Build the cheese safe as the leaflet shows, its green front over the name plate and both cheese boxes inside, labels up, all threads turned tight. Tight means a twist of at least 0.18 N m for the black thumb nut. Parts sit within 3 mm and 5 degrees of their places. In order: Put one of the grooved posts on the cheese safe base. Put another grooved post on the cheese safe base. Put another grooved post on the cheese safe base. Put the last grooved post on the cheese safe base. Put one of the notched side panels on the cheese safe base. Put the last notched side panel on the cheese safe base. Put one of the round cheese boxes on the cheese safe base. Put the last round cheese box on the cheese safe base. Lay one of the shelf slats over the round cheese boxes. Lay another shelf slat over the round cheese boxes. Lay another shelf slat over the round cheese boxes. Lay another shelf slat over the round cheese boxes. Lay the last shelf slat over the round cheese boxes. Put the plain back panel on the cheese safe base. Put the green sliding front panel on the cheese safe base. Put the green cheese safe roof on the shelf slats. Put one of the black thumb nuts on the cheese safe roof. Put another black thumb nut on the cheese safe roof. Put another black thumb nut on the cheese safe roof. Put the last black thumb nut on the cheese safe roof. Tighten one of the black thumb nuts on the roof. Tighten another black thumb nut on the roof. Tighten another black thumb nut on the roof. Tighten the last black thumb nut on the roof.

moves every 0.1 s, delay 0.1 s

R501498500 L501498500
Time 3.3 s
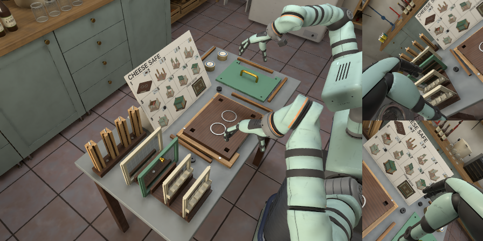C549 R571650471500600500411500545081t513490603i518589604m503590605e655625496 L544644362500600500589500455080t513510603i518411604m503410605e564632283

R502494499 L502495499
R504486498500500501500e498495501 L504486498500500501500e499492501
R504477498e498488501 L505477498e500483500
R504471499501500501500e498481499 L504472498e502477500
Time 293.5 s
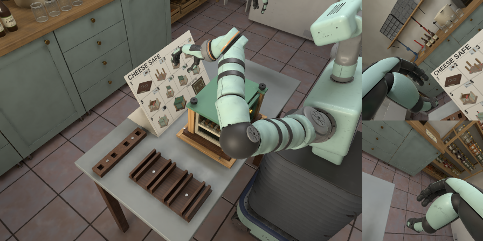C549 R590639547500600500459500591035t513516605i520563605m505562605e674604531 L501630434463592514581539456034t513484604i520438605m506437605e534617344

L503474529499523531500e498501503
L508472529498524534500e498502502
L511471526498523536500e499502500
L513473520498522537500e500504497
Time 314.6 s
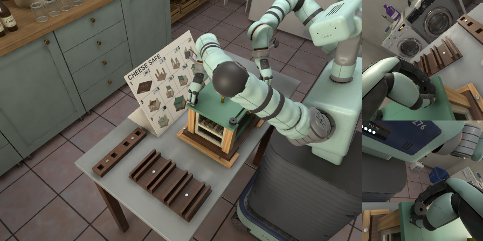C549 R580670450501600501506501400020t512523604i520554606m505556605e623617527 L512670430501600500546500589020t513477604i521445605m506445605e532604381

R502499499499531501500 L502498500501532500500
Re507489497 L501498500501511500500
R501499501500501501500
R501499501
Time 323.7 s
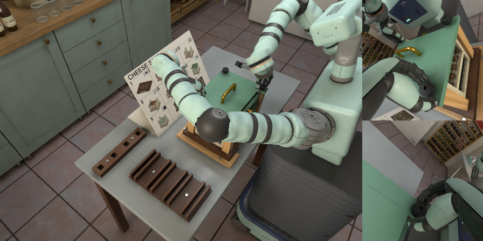C549 R580670449500600499564501577033t512516604i519562605m506562605e605603486 L511670430499600499406499467034t513484604i520437606m505437605e523627362

R502498501501444501500 L502498500501444501500
R502498500500444500500 L502498500501444501500
R502498500500445500500 L503498501502444501500
R502499501500449500500 L503498501502448501500
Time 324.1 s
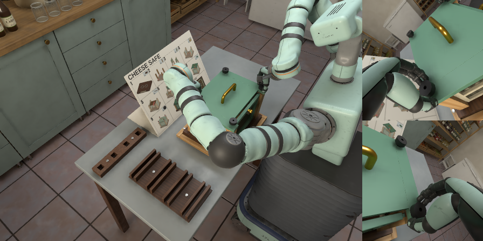C549 R580670449500600500483500599033t512516604i519562605m506562605e612594486 L511670429500600498464498407034t513484604i520437606m505437605e530628343

R502499501500468500500 L503497501502468501500
L502497502502489501500
hold
hold
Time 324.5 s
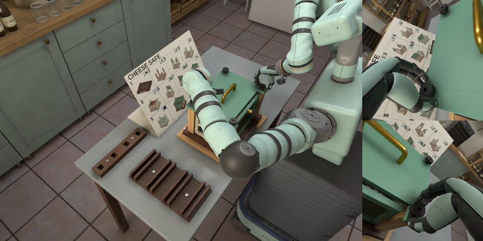C549 R580670450500600500438500578033t512516604i519562605m506562605e617593493 L512669430500600500514500401034t513484604i520437606m505437605e534627337

R502499499500502500500t500502500i501497500m500497500 L502499499500502501500t500497500i500503500m500503500
R503499499499504500500t500508500i501491500m500495500 L502499499499504501500t500492500i500509500m500508500
R502499500499504500500t500510500i500494500m500495500 L502499499499504501500t500498500i500502500m500501500
R501499501500503500500t500504500i500494500m500495500 L502499500500503500500t500493499i500503499m500503499
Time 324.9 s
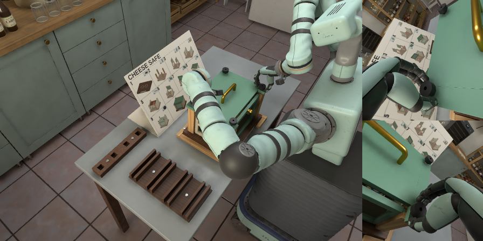C549 R580670449500600500441500580028t512519604i520559606m506560605e616593493 L511670430500600500511500401028t513481604i520440606m505440605e534627337

R501499500500503500500t500499500i500498500m500499500 L501499500500503500500t501489497i499505498m500504498
R502499500500506500500t501505499i499495499m499497499 L501498500500507500500t501488497i499507498m500506498
R502499500500524500500t502512497i499493498m499495498 L501498500499524500500t500492498i499505499m500504499
R501499500500544500500t502517495i498491497m499493497 L501498500499544500500t500492498m500504499
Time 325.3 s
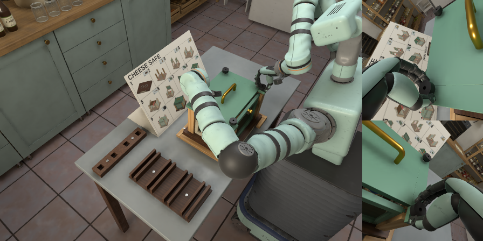C549 R580670449500600500446501584023t512521605i521556606m506557606e616593492 L511670429500600500504500400021t513476604i520443605m505443604e534627337

R500499500501553500500 L501499501500553500500t500491498i499506499e482501531
R500499500501554500500i498490498m500493498 L501499501500555500500t500489497m500505498
R501499500500554500500i499490497 L502498501499555500500t500488496i499507498m500506498
R502499501500554500500e483522506 L502498501499555500500
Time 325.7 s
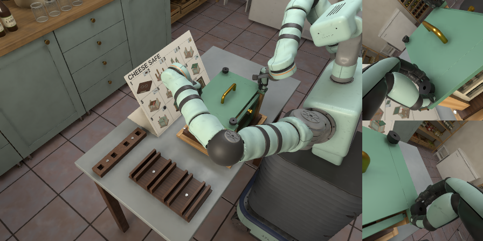C549 R580670449500600500517500599020t511523604i520556606m505556605e609597484 L511670429499600500436499423020t514476604i520443605m505443605e527628349

R502499500500554500500 L502499501499555500500t500487496i500508498m500507498
R502499500500554500500 L502498502499555500500
R501499500500554500500 L502498501499555500500
R501499501500554500500 L503498501499555501500
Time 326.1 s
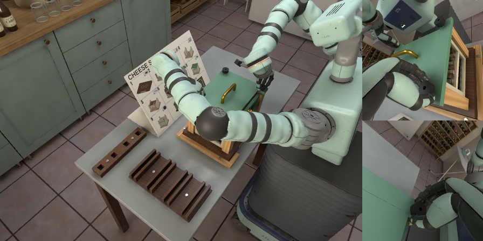C549 R580670449500600499585500553020t511523604i521555606m505556605e603606489 L511670430500600501400500496020t514476604i520444605m505443604e522627368

R502499501501554500500 L503498501499555501500
R502499501500554500500 L502498500498555502500
R502499500500554501500t504515496 L502498500498555502500
R502499500500554501500 L502498500499555501500
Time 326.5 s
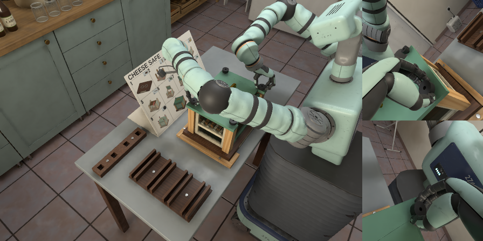C549 R580670449500600500597500474020t511523604i521555605m505556605e603619506 L511670430500600501430499572020t513476604i521444605m505443605e525617383

R502499500500555501500 L502498499499555501500
R502500500499555501500 L502498499499555501500
R502499500499555501500e535496531 L501498499499555501500
R502499500500554501500 L501498499500555501500
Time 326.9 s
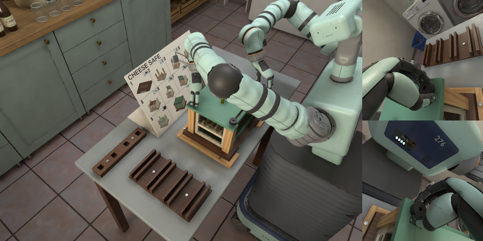C549 R580670450500600501545501411020t512523604i521555605m505555605e614624523 L512670430501600500506500600020t514476604i521444605m505443605e530607385

R502500500500554501500 L501498499500555501500
R501499499499550501500 L501498499500551501500
R502499499499531501500 L502498499500531500500
L501498499500510500500
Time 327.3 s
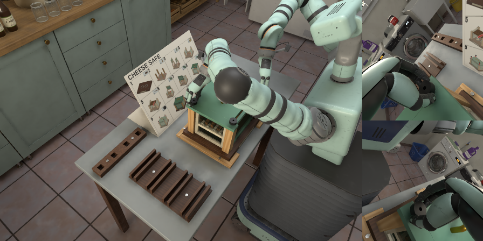C549 R580670450501600500467501406020t512523604i521555605m505555605e629614529 L512670430499600499577501563020t514476604i521444605m505443605e532604374

R501499500
hold
R502499500500500501500
Rt503512497i498493498m500496498 Lt499490498i499505499m500505499
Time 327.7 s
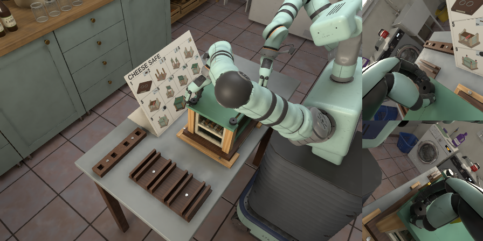C549 R580670450501600500458500409020t512523604i521555605m505555605e631612529 L512670430499600499583501556020t513476604i521444605m505443605e533604372

R501498500t501504499i499498499m500498499 L501497500501501500500t500497500i500502500m500502500
R501498501500501501500t500499500i500501500m500501500 L501497501t500501500i500499500m500499500
R502498500500503501500t500499500i500501500m500501500 L501497501500502499500i500499500
R502498500501499500500t500498500i500501500m500502500 L501497501500499500500t500501499i500498499m500498499
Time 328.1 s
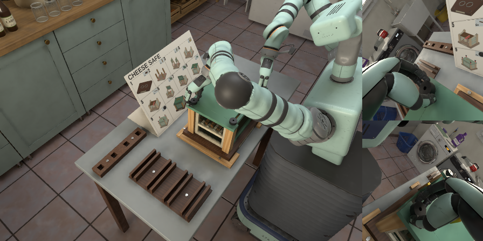C549 R580670450500600500457499409022t512522604i521556605m505556605e632612529 L512670430499600500583500556022t513477604i521443605m505443605e533604372

R501499500501478500500t500498500i500502500m500502500 L501498500500478500500t500502500i500497500m500498500
R500499500500456500500t500494500i500507500m500505500 L501499500500455500500t500504500i500496500m500496500
R500500501500446500500t501496500i500506500m500505500 L500499502500446500500t500503500m500497500
R500499500500444500500t501497500i499504500m500503500 L500499501500445500500t500503500
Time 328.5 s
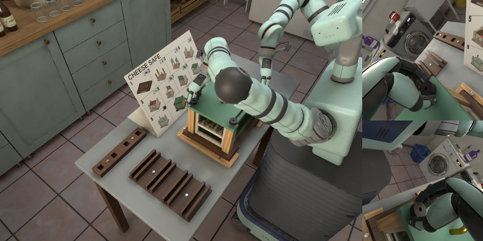C549 R580670450499600501488501401028t511519604i521559606m505560605e626618529 L512670430500600500560500580027t513480604i521440605m505440605e532604379

R501498498500443500500 L501499499500444500500t500502500
R501498497501443500500i499499500 L501498498500444500500
R501499497501444500500 L501498498500445500500
R501499498501444500500 L501499499500445500500i499499500
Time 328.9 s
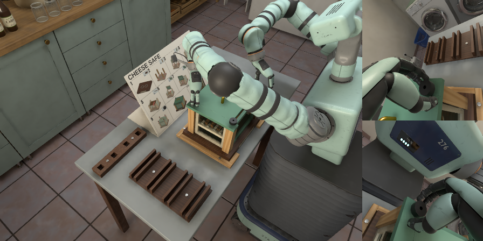C549 R580670450499600499567500426034t512516604i520563606m505563605e611623519 L511670431500600500479500598032t513482604i521438605m505438605e530608387

R501499499502444500500 L501499499500445500500t500501500
R501499499502444500500 L501499499500445500500
R502499499502444501500 L501499498500444500500
R502498499502444501500 L501499498501444500500
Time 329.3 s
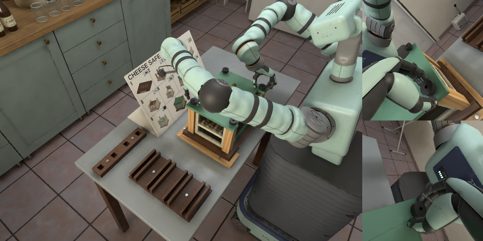C549 R580670450500600499600500502034t512516604i520562606m505563605e602616501 L511670431499600500413500549033t513483604i520438605m505438605e524619380

R502498500502444501500 L502499499501444500500
R503498500501444501500 L502498499501444500500
R503498501501444501500 L502498500501444500500
R502498502501444501500 L502498500501444501500
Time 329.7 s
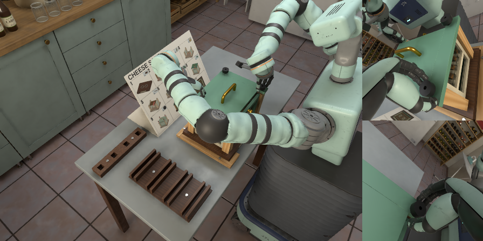C549 R580670449500600499572501569034t512516604i520562606m505563605e604603487 L511670430500600499403500476033t513483604i520438605m505438605e522628362

R502498501501444500500 L502498500501444501500
R502499500501444500500 L503498501501444501500
R502499500500444501500 L503498501502444501500
R502498501500449501500 L502498501502448501500
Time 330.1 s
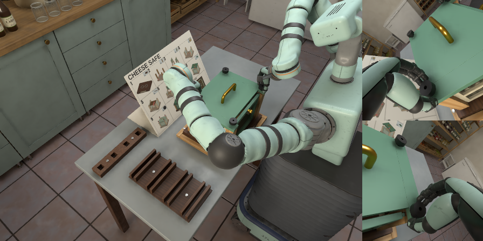C549 R580670449500600500484500599034t512516604i520562606m505563605e611595486 L511670430500600498464498407033t513483604i520438605m505438605e529629343

R502498501500469500500 L502497501502468501500
R501499501500490500500
R500499500 L501499500501499501500
hold
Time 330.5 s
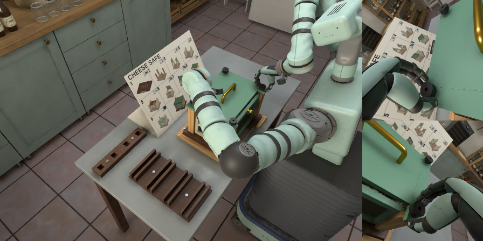C549 R581670449499600500439499579034t512516604i520562606m505563605e616593493 L512669430501600500513500401033t513483604i520438605m505438605e534627337

hold
hold
R502498501500500500500
L502498501
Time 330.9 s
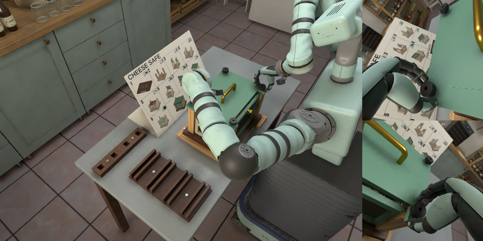C549 R580670449499600500439499579034t512516604i520562606m505563605e616593493 L511670430500600501513501401033t513483604i520438605m505438605e534627336

R501499500 L502499501
hold
hold
hold
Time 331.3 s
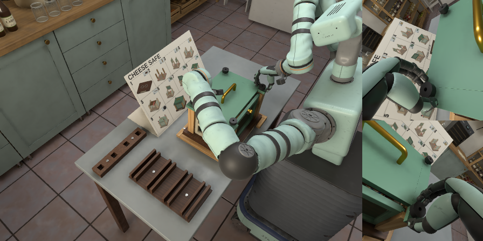C549 R580670449499600500439499579034t512516604i520562606m505563605e616593493 L512670430500600501513501401033t513483604i520438605m505438605e534628337

R502499500500501500500t500505500i500494500m500494500 L502498500499501500500t500496500i500505500m500505500
R502499500499503499500t500511500m500489500 L502498500498502500500t500490500i500510500m500510500
R501499500499503500500i500494500m500495500 L502498500499503500500t500498500i500501500m500501500
R501499500500503500500t500504500i500493500m500494500 L501499500500503500500t500493499i500502499m500502499
R502499500500503500500t501502499i500497499m500497499 L501499500500503500500t501488497i499503499m500504498
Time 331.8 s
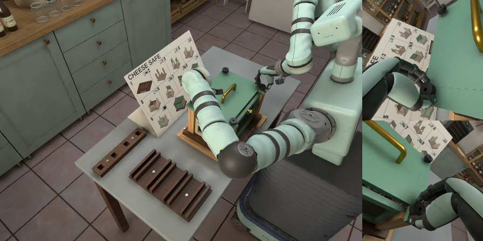C549 R580670449500600499441500581022t512522605i520558606m505557606e616593493 L512670430500600499510499401023t513479604i520443605m505443605e534627337

R502499500500506500500t501508497i499494498m500494497 L502499500500506500500t501486496i499506498
R501499500500524500500t502511497 L502499500500524500500t501487497i499506499m500507498
R501499500500544500500m500496498 L501499500500544500500t500492498i500504499m500505499e487500521
R500499499500553500500t503512497i499494498m500495498 L500499500500552500500
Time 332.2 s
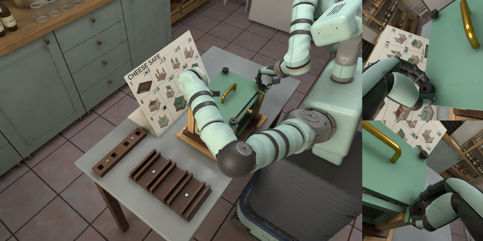C549 R580670449500600499457501590021t512522604i520556605m505555605e614594490 L512670430500600499492499400020t514476604i520443604m505443604e532628339

R501499500501555500500t503513496i499493498m500494498 L500498501500554500500t499490497i500505499m500505498
R501499501501554500500t503515496i499492498m500493498 L501498502500554500500t499489497m500506498
R501499501500554500500t503515496 L502499502500554500500t499488497i499506499m500507498
R502499500500554500500i499491498 L502499501499554500500i499506499
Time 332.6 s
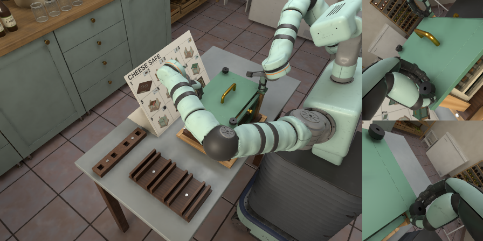C549 R580670449500600500537500593020t512523604i520556605m505555605e607599484 L511670430500600500423500437020t514476604i520444605m505443605e525629353

R502499501500554500500e487528524 L502499501499554500500
R501499501500554500500 L502499502499555500500
R501499501500554500500 L503499502499555501500
R502499501500554500500 L503499502499554501500
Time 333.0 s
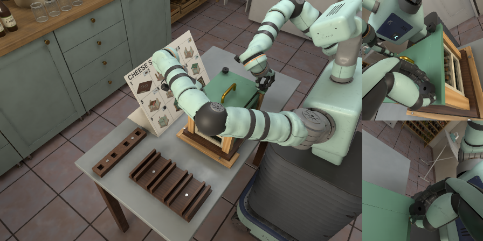C549 R580670449500600500590500544020t512523604i520556606m506555605e602610493 L511670430500600501400500504020t514476604i520444605m505443605e521626372

R502499501499555501500 L502499501499554501500t498487496
R502499501499555501500 L502499500499554501500
R502499501499554500500 L502498500499554501500
R502499501500554500500 L502498499499555502500
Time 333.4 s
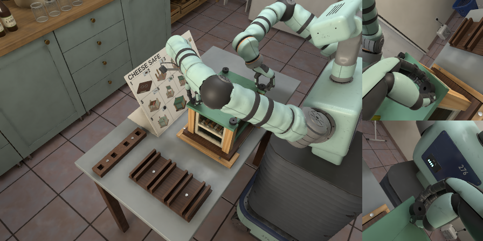C549 R580670449500600500593500463020t512523604i520556606m506555605e605621511 L511670431501600501435500576020t514476604i520444605m505443605e526614385

R502499501500555501500 L502499499499555502500
R502499500499555501500 L502499499500555501500
R502500500499555501500t505515496 L501498499500554500500
R502500500500555501500 L501499500500554500500
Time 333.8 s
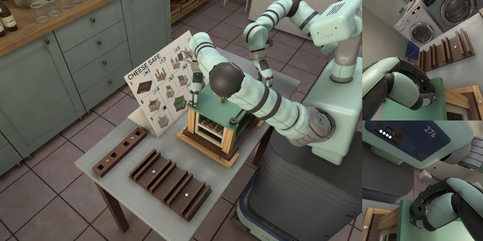C549 R580670450501600501525500403020t511523604i520555606m506555605e618624526 L512670430500600500522500598020t514476604i520444605m505443605e531606384

R502499500500551501500e533468504 L501499500500551501500
R503499499499531501500 L501498499500531501500t498488496
L501499499500510500500
R501499500 Lt497490498i499505499
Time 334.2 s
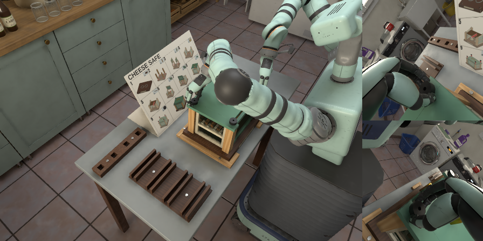C549 R580670450501600500458500409020t513523604i520556606m506555605e630613529 L512670430500600499578501562020t514476604i520444605m505443605e532604375

Lt497493498i499504499m500505498
Lt498491498m500506498
R502499499500500501500 Lt499489497i499505499m500507498
Lt499487496
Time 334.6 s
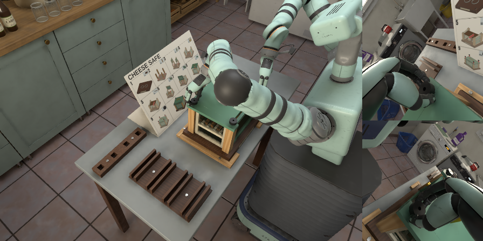C549 R580670450501600499457500410020t513523604i520556606m506554605e631613529 L512670431500600499579501561020t512476604i520444605m505443605e532604374

Lm500508497
Rt503512497i499493498m499495498 Lt499491498i500504499m500506498
R502499501501501501500t501504499i500498499m500498499 L501498500501502500500t500497499i500502499m500502499
R502499501501502501500t500499500i500501500m500501500 L501498500502503500500t500501500i500499500m500499500
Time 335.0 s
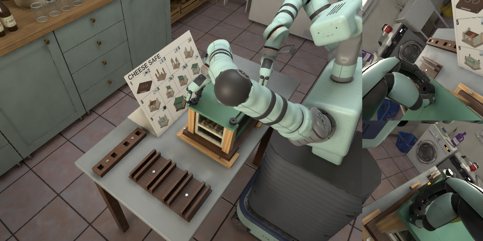C549 R580670450500600499457500410020t513523604i521556606m505554605e631613529 L512670430500600499579501561020t513476604i520444605m506443605e532604374

R502499500501503501500t500499500i500501500 L501498500501503500500t500501500m500499500
R502499500500499501500t500498500i500502500m500502500 L501498500500498500500t500502500i500498500m500498500
R501499501500478500500t500498500i500502500m500502500 L501498500500478500500t500502500i500497500m500498500
R501499501501456500500t500494500i499506500m500506500 L501499500500456500500t500504500i500496500m500496500
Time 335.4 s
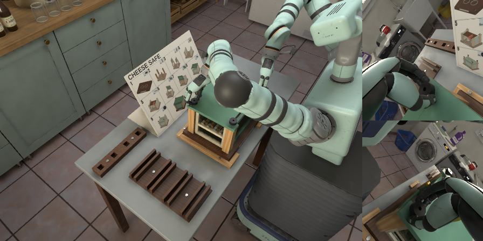C549 R580670450499600501460500408024t512521604i521558606m505557605e632612529 L512670430500600501577500564024t513478604i520442605m506440605e532604373

R500499501500446500500t500496500m500507500 L500500501500447500500
R500499500500443499500t500497500i499503500 L500499501500445500500t500504500i500498500m500498500
R501499498501443499500m500502500 L501498499500445500500
R501498496501443500500m500499500 L501498498500445500500i500499500
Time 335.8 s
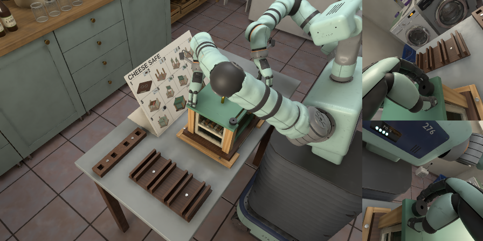C549 R580670451499600500539501408034t512517604i520563606m505564605e618623526 L511670431500600501507499600032t513482604i520438605m506437605e531606385

R501498497501443500500 L501499498500445500500
R501499498501444500500 L501499499500446500500
R500499499501444500500 L501499499500446500500
R501499499502444500500 L501499499500446500500
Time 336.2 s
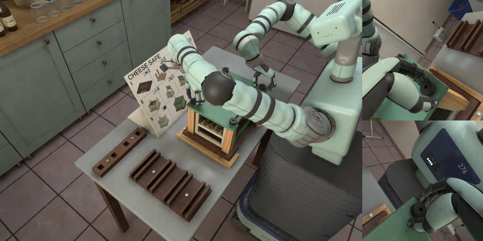C549 R580670450499600499595501469034t512516604i520563606m505563605e605621511 L511670431499600500430499572033t513483604i520438605m506437605e526614385

R502499499502444501500 L501499499501445500500
R502498499502444501500 L502499498501445500500
R502498500502443501500 L502499498501445500500
R502498501501443501500 L502498499501444500500
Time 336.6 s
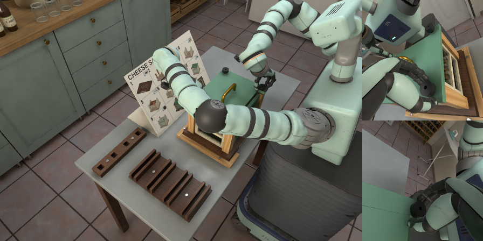C549 R580670449500600499586501551034t512516604i520563606m505562605e602610493 L511670430499600499400499496033t513483604i520438605m506437605e521626371

R502498501501444501500 L502498500501444500500
R502498501501444501500 L502498501502445500500
R502499501501444500500 L502498501502445501500
R502499501501444500500 L502498500501444501500
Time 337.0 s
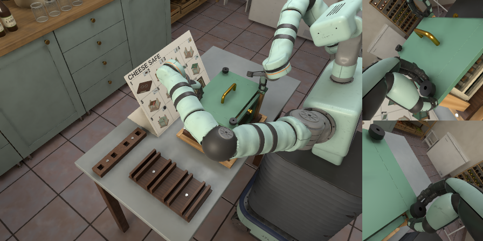C549 R580670449499600500516500599034t512516604i520563606m505562605e608598485 L511670430500600499437499422033t513483604i520438605m506437605e525630351

R502498501500444501500 L503498501501444501500
R502498500500448501500 L503498501502449501500
R502499500500468500500 L503497502502469501500
L502498501
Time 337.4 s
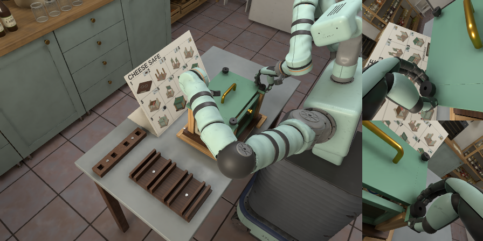C549 R581670449499600500441499581034t512516604i520563606m505562605e615593492 L512670430500600500509500400033t513483604i520438605m506437605e533628338

L501499500501499500500
R501498500500501500500
R502498500t500502500i500496500m500497500 Lt500498500i500502500m500503500
R502498500500502500500t500508500i500490500m500492500 L503498500500501501500t500492500i500508500m500508500
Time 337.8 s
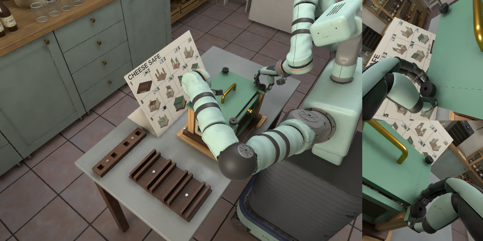C549 R580670449499600500439499579034t512516604i520563606m505562605e616593494 L511670430500600501513501401033t513483604i520438605m506437605e534628337

R501498500500503499500t500501500i500498500m500499500 L502499499500502501500t500499500i500502500m500501500
R501498500500503499500t501507499i500497499m500497499 L501499499500503501500t500494499i499503499m500502499
R501499499500503500500t501511497i499495498m500496498 L501499500499503500500t500502500i500503500m500504500
R501499500500503500500t501512497i499493498m500493498 L502499500499503500500
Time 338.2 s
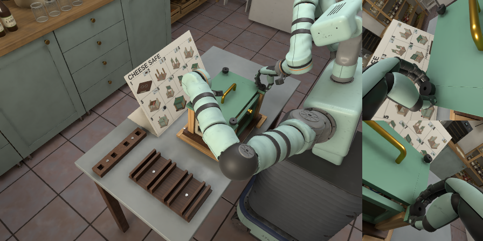C549 R580670449500600500442500581024t513522604i520558605m505558605e616593493 L511670430499600500510501400024t513479604i520442605m506441605e534628336

R501499500500507500500t501508499i500495499m500495499 L502498500500506500500i500498501
R502499500500525500500t501508498i500495499 L501499500500524500500t500496499i500500499m500500499
R501499500500544501500t501509498 L501499500499544500500t501491499i499502499m500501499
R500499500500552500500t501511497i499495499m500494498 L501499500500553500500e482502530
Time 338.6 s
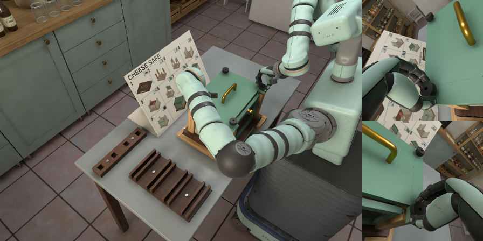C549 R581670449500600500467500594021t512523604i520556605m506557605e614593489 L512670430499600500483499401023t513479604i520442605m506444605e533628338

R500499500500554500500t502512497i499494499m499493498 L501499501500554500500t500493499i499504499m500503499
R502499501500554500500t502514496i499493498 L501499501500554501500t500493498i500505499m500504498
R502499501501554500500m499492497 L502499501500554501500t500491498i500507499m500505498
R502499500501554500500i499493498e485525515 L502499501499555501500t500490497i499507498
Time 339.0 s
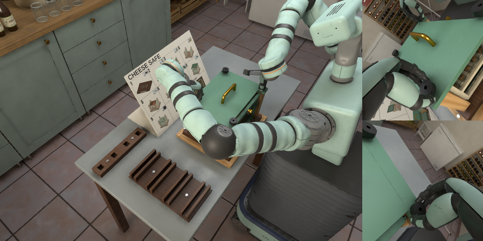C549 R580670449500600500547500588020t512523604i520555605m505557605e607599484 L511670430499600501416500445021t514477604i520442605m506444605e525630353

R501500500500554501500t503514496 L502499501499555501500t500488497i499508498m499506498
R501500501500553501500 L502499501499554501500
R502499501500554500500 L502498501499554501500i499507498
R502499500500554500500 L502498501499554501500m500505498
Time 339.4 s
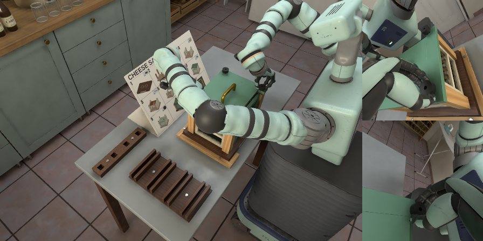C549 R580670449500600500597500525020t513523604i520555605m505556605e602610493 L511670430500600502403500524020t513477604i520443605m505445604e521627371

R502500501500554500500 L502498500499554502500
R502500501500554500500 L502498500499555502500
R502499500499550501500e519517538 L502498499499551502500
R502499500499531501500 L501498499499532502500
